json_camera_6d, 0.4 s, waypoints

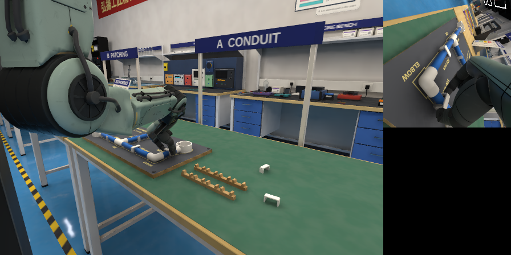R -91 83 799, 30 75 59, -73 -21 65, 17, tips 19 30 148, 21 79 150, 8 54 76, -13 52 67. Camera 337, -1 -96 -27
{"arm": {"position": [-0.091, 0.083, 0.799], "rotation": [-0.613, 0.621, -0.488, -0.732, -0.214, 0.647], "gripper": 0.017, "thumb": [0.019, 0.030, 0.148], "index": [0.021, 0.079, 0.150], "middle": [0.008, 0.054, 0.076], "ring": [-0.013, 0.052, 0.067]}}

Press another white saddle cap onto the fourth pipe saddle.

{"arm": {"position": [-0.091, 0.097, 0.802], "rotation": [-0.622, 0.613, -0.487, -0.725, -0.215, 0.655], "gripper": 0.003, "thumb": [0.021, 0.050, 0.143], "index": [0.024, 0.059, 0.144], "middle": [0.008, 0.054, 0.076], "ring": [-0.013, 0.052, 0.067]}}
